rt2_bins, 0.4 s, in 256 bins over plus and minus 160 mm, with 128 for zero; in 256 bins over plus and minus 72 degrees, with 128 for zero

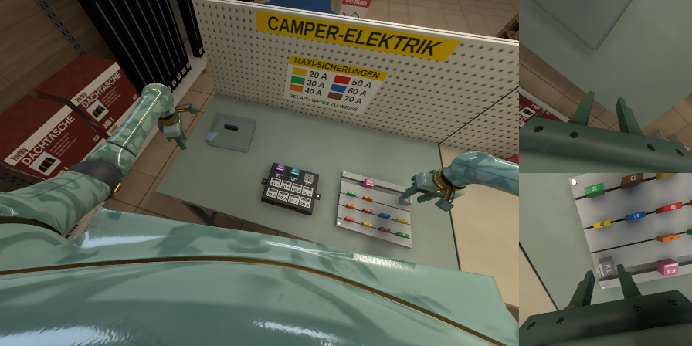R 400 -473 77, 1 0 -100, 13 99 0, 41. L 482 383 96, 0 0 -100, -93 -37 0, 40. Base. Camera 82 11 686, 47 8 -88, 17 -99 0

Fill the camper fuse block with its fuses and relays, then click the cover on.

0 127 129 124 128 128 128 160 128 128 128 128 128 128 162 128 128 128
